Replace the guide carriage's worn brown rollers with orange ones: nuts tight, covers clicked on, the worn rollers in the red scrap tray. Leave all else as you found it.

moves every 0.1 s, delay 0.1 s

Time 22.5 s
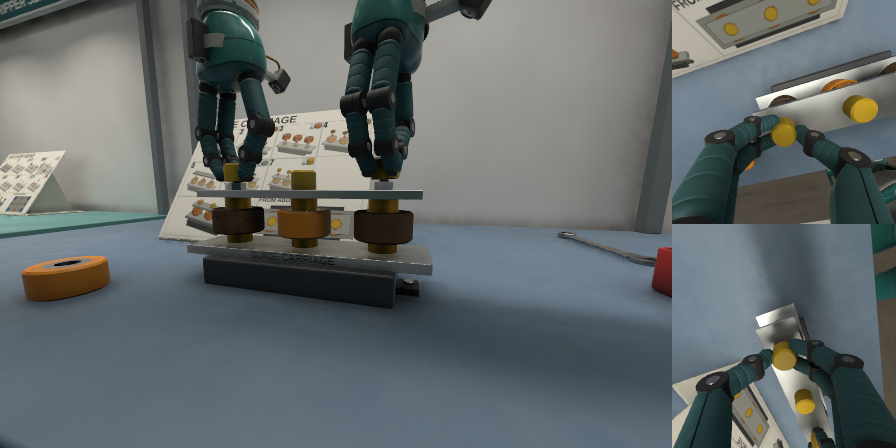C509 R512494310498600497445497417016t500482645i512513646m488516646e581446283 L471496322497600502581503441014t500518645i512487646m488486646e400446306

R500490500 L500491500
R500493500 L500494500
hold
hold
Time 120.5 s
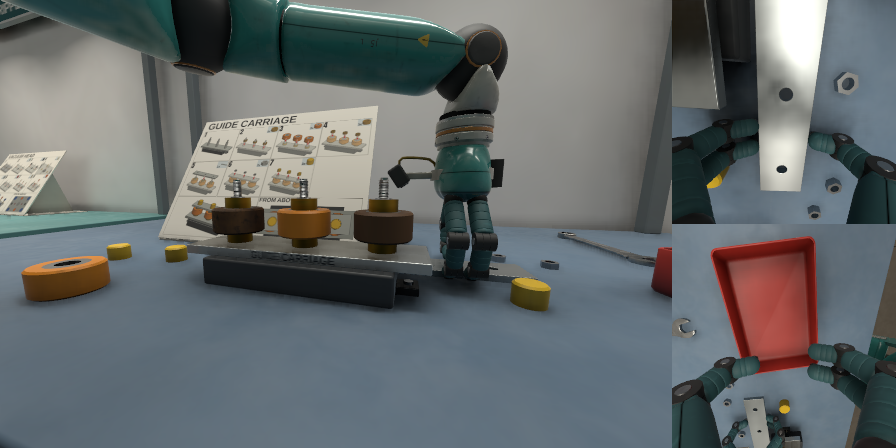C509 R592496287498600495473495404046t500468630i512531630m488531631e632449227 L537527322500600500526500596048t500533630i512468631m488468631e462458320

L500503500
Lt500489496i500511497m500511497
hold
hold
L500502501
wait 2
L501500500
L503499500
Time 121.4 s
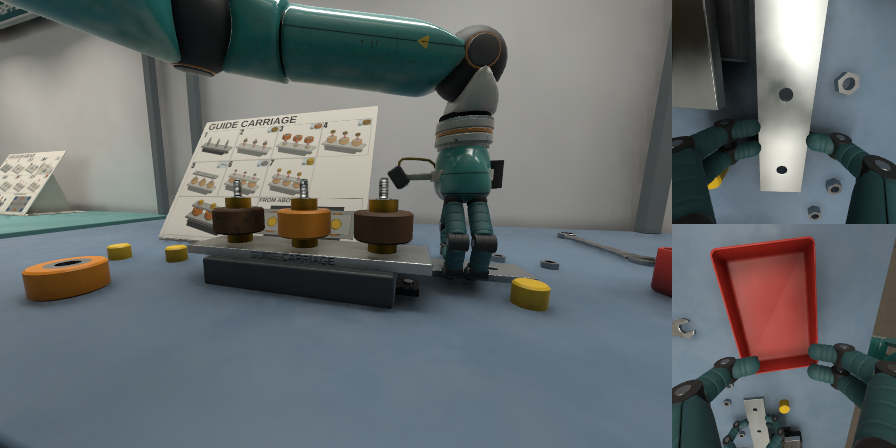C509 R592496287498600495473495404046t500468630i512531630m488531631e632449227 L537527322500600500526500596044t500530630i512470631m488470630e462458320

L507499499
L510499498
L513501498
L513501498
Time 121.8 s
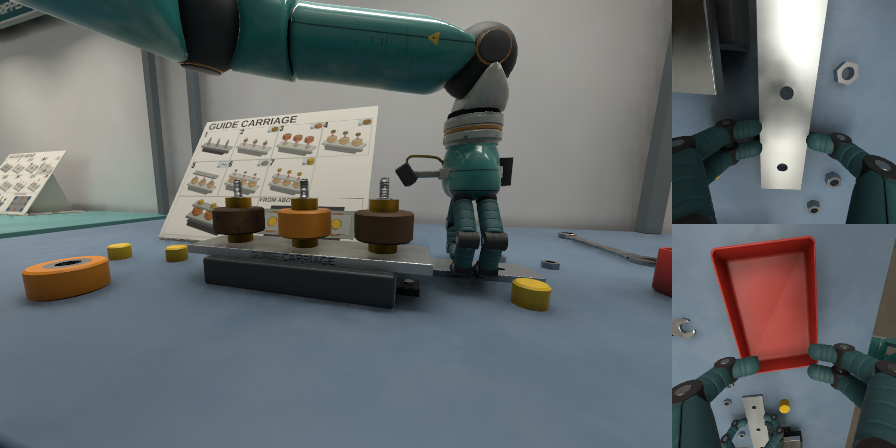C509 R592496287498600495473495404046t500468630i512531630m488531631e632449227 L539527322500600500526500596043t500531630i512471630m488471630e465458320

L513501497
L513501497
L513501497
L513501498
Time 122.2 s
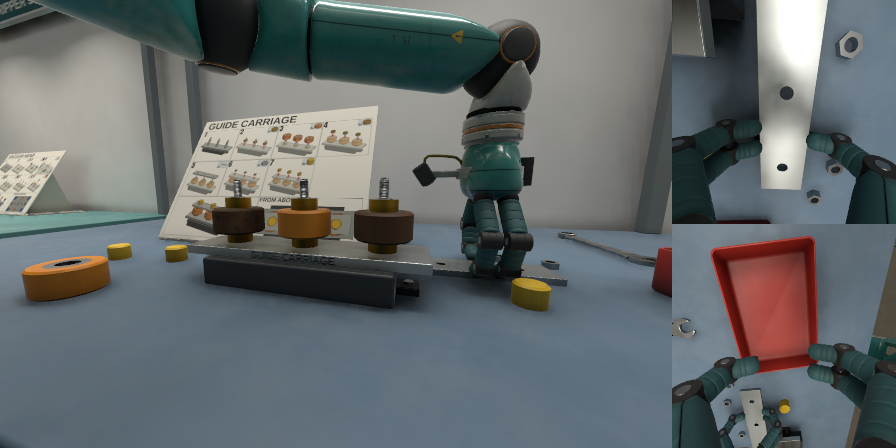C509 R592496287498600495473495404046t500468630i512531630m488531631e632449227 L545527321500600500526500597043t500531630i512471630m488471630e470459318

L511502498
L508503498
hold
L502503499
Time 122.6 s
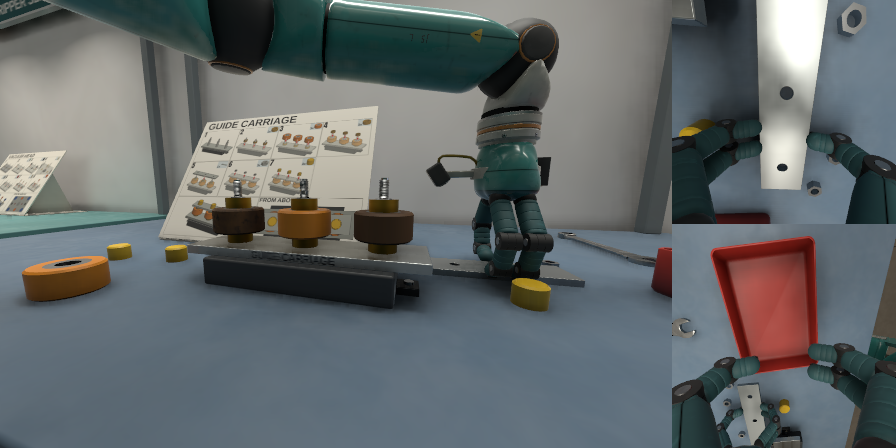C509 R592496287498600495473495404046t500468630i512531630m488531631e632449227 L548527321500600500526500596043t500531630i512471630m488471630e474460317

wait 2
L502500499t500494498i500504499m500504499
L502498499t500499500i500501500m500501500
Lt500502500i500498500m500498500
L500497500t500503500i500497501m500497501
L500494500t500505501i500495503m500495503
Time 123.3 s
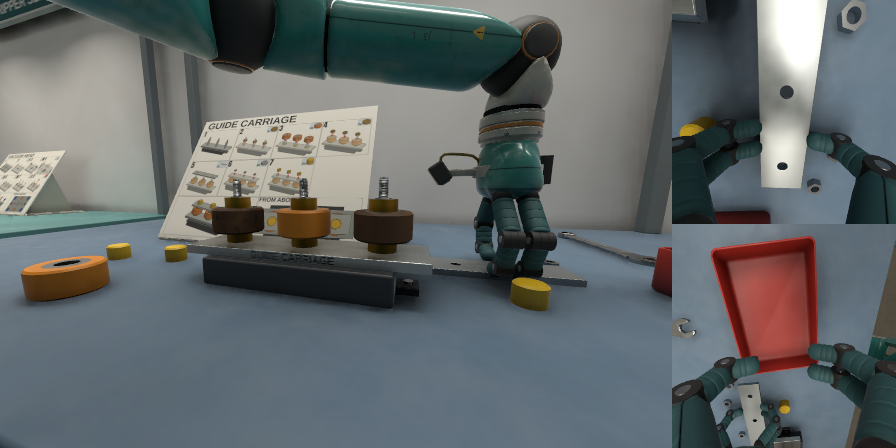C509 R592496287498600495473495404046t500468630i512531630m488531631e632449227 L548526320500600500526500596043t500531630i512471630m488471630e474459317

L497491501t500507506i500493507m500494507
L486490504t500505506m500495506
L475491507
L474495508500499501500m500499501
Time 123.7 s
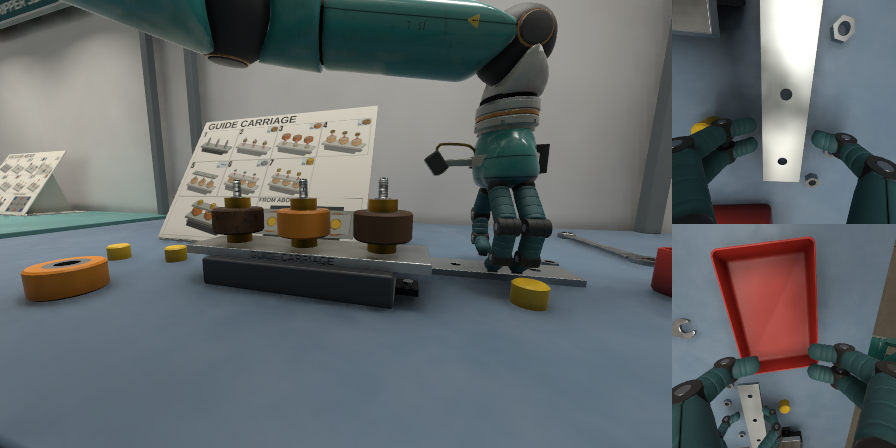C509 R592496287498600495473495404046t500468630i512531630m488531631e632449227 L546523321500600500526500596056t500538635i512464636m488464636e471457317

L480500506
L489502503
hold
hold
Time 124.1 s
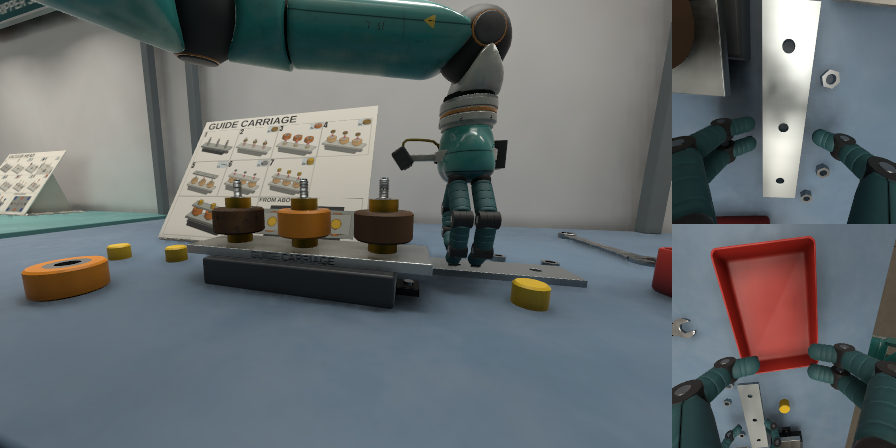C509 R592496287498600495473495404046t500468630i512531630m488531631e632449227 L537522324500600500525500597058t500538637i512463637m488463637e463456320

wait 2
Lt500498497i500504495m500503495
L501502500t500496498i500501500m500501500
L501505501t500499499i500501498m500501498
L501506501t500498498i500501500m500501500
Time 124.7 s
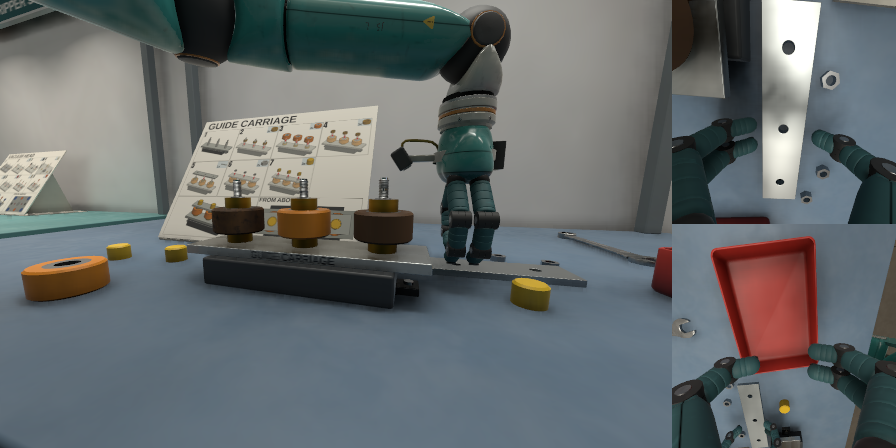C509 R592496287498600495473495404046t500468630i512531630m488531631e632449227 L537522324499600500526500597054t500536635i512466635m488466634e463456320

L501506500t500495500i500505498m500505498
L501506500t500499499i500502498m500501498
L501505500t500499500i500502499m500502499
L500505500t500502499i500499499m500499499
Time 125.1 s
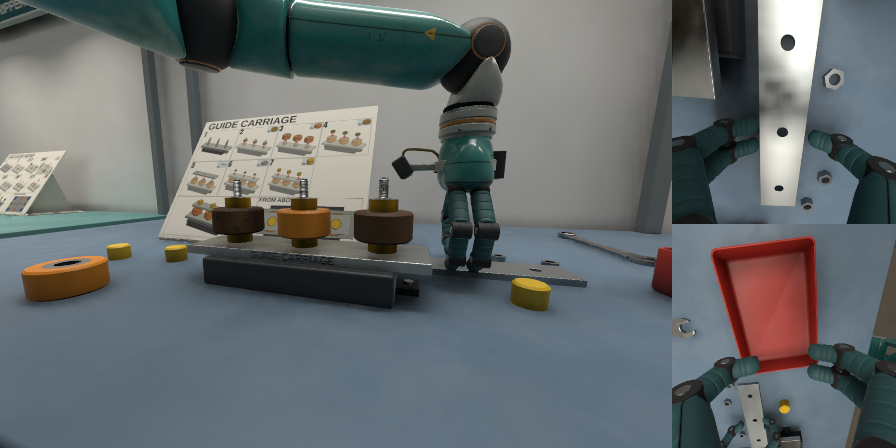C509 R592496287498600495473495404046t500468630i512531630m488531631e632449227 L538525324499600500526500597049t500533634i512467634m488467634e464458320

L500506500t500499500i500500499m500501500
L500506500t500501499i500499499m500499499
L500506501t500500498i500499499
L500500500
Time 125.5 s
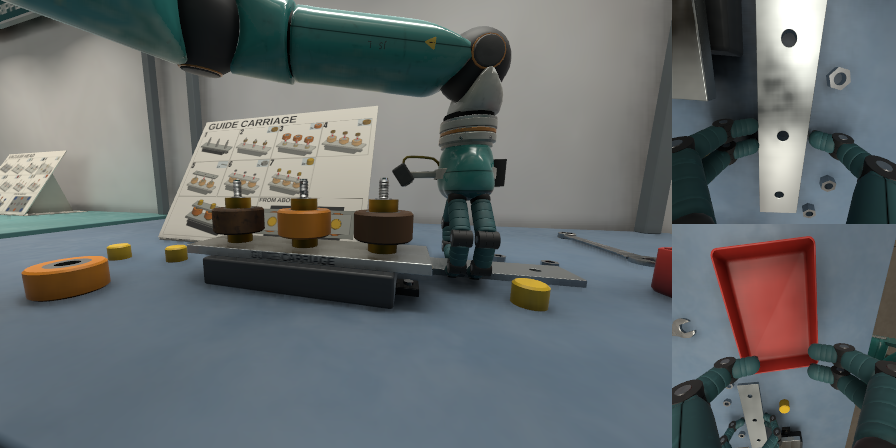C509 R592496287498600495473495404046t500468630i512531630m488531631e632449227 L538527324499600500526500597049t500534633i512467633m488467633e464459320

Lt500501499
Lt500501500
hold
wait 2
Lt500495498i500505498m500504498
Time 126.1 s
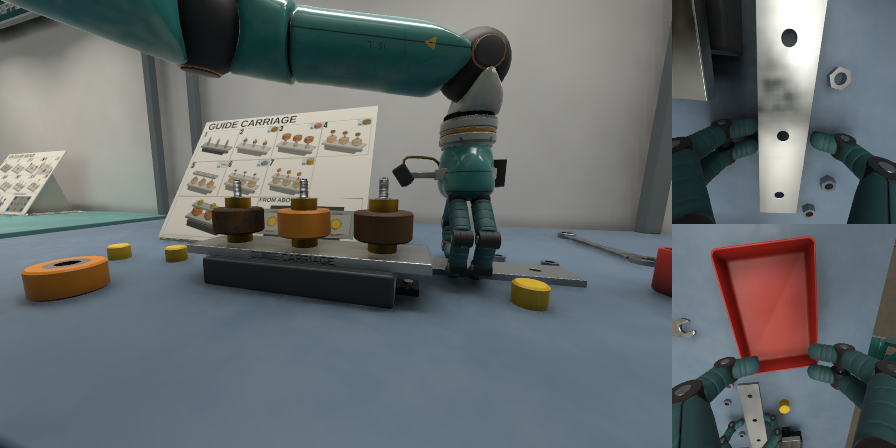C509 R592496287498600495473495404046t500468630i512531630m488531631e632449227 L538527324499600500526500597051t500535631i512466632m488466632e464459320

Lm500505498
L499500501i500505499m500501500
Lt500501500i500499500
L500501501t500499500i500502499m500502499
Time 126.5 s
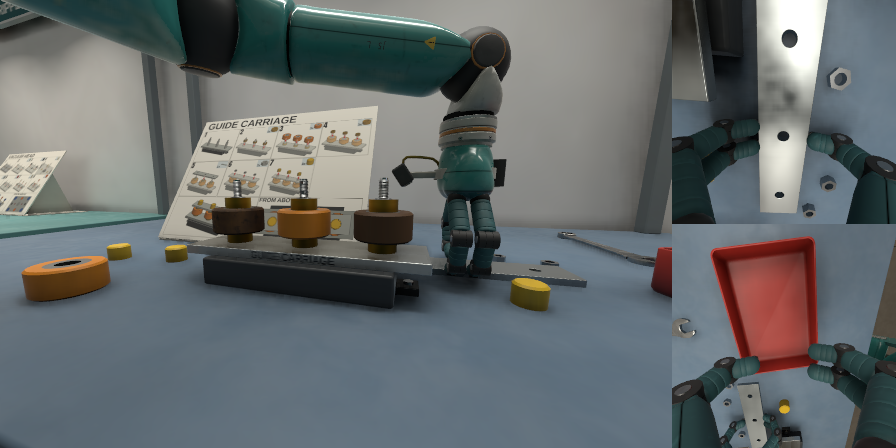C509 R592496287498600495473495404046t500468630i512531630m488531631e632449227 L538527324499600500526500597045t500531630i512469631m488468631e464459320

L500502501t500499501i500502499
L500503501t500496499i500506499m500506498
hold
L500503501
hold
L500504501
hold
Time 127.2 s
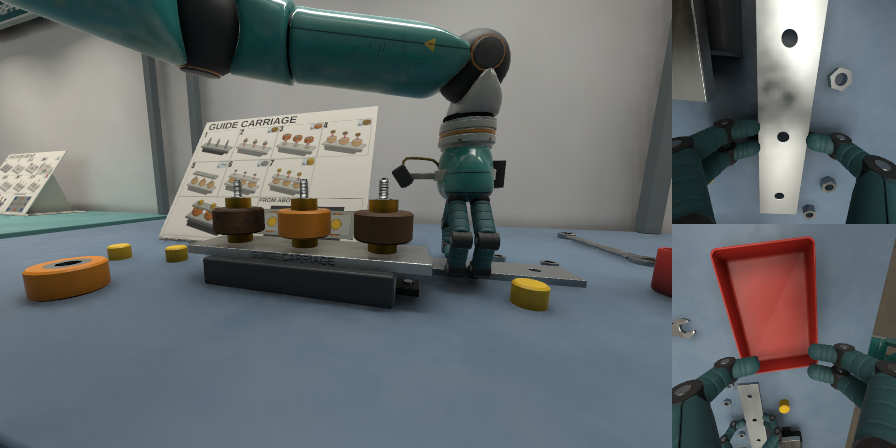C509 R592496287498600495473495404046t500468630i512531630m488531631e632449227 L538527324499600500526500597044t500531629i512469631m488469631e464459320

hold
hold
L500504501
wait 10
L500505501
hold
Lm500504500
hold
hold
Lt500498500i500502500m500502500
Lt500500501i500501500m500501500
Lt500502500i500499501m500499501
Li500499501m500499501
hold
hold
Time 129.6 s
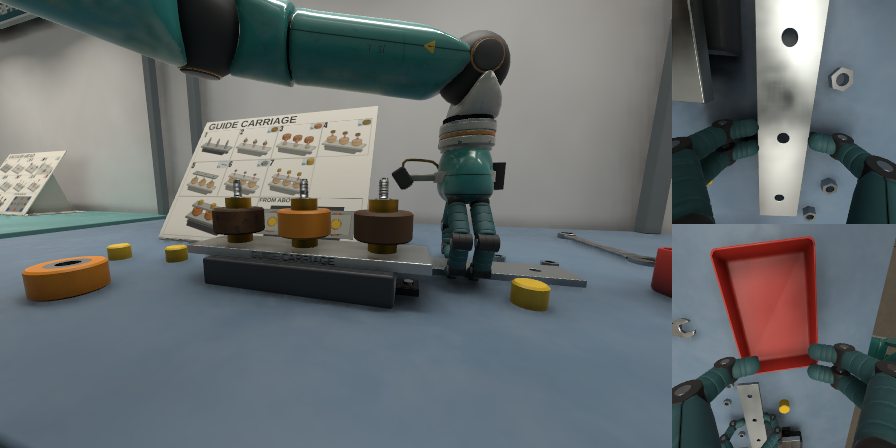C509 R592496287498600495473495404046t500468630i512531630m488531631e632449227 L538528324499600500526500597048t500533629i512468631m488468631e464459320

hold
Lm500499502
hold
Li500499501
hold
L500504501500500500500t500496500i500500501m500500501
Li500501500
Lm500501500
L500505500t500493499i500506499m500506499
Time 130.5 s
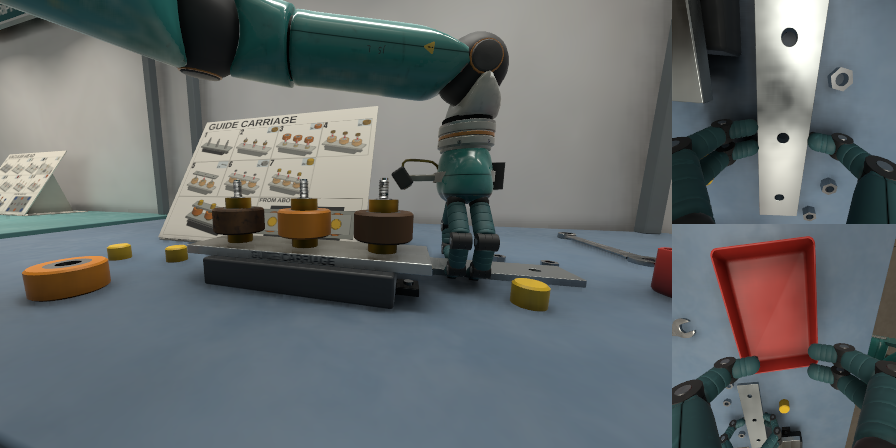C509 R592496287498600495473495404046t500468630i512531630m488531631e632449227 L538528324500600500526500597047t500531629i512467631m488467631e464460320

Lt500488496i500511497m500511497
Lt500483493i500515495m500515495
Li500514496m500514496
L500505500
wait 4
L500503500
L500500500
L500498500
L500496500
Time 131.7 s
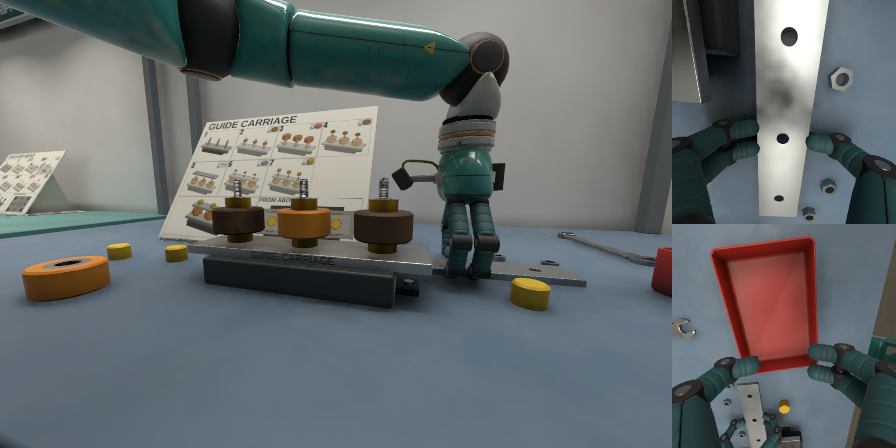C509 R592496287498600495473495404046t500468630i512531630m488531631e632449227 L538528324500600500526500597044t500530629i512469630m488468630e464460320

L500494500
L500492500
L500493500
L500493500
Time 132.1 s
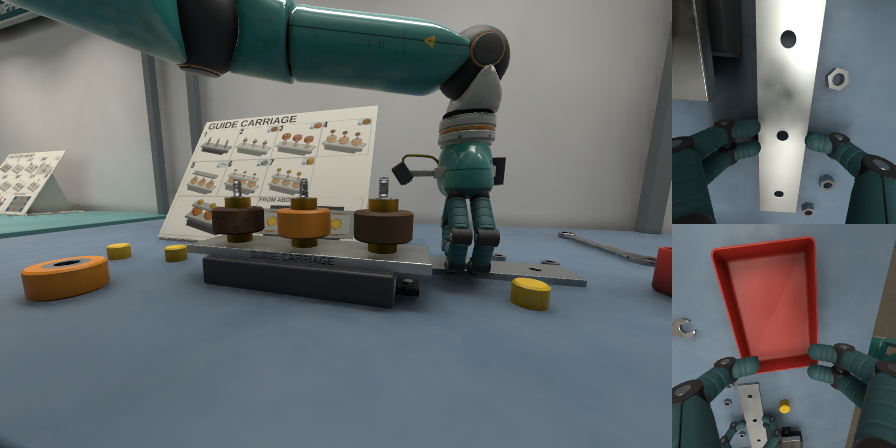C509 R592496287498600495473495404046t500468630i512531630m488531631e632449227 L538527324499600500526500597042t500529630i512470630m488469630e464459320

L500491500
L500492499
hold
L500497500t500483492i500514495m500514495
